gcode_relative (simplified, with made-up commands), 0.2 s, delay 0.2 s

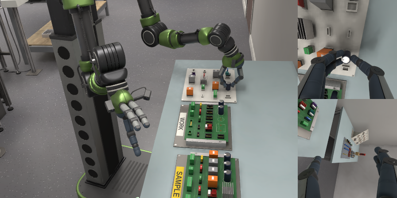R 460 -582 257, 67 -62 -41, 30 -28 91, 126, tips 0 -75 146, 12 74 147, -12 74 147. L 555 117 37, -8 -2 -100, 97 22 -9, 15, tips 0 16 146, 12 -16 147, -12 -17 147. Base. Camera 775 -1138 787, -37 75 -54, 91 40 -8

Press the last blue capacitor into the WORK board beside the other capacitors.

T2 G91 G1 X0.0 Y0.0 Z0.0 A0.0 B0.0 C0.0 S0.0
T2 M100 (thumb) 0.0 -6.4 -2.3
T2 M100 (index) 0.0 4.1 -0.7
T2 M100 (middle) 0.0 1.4 -1.1
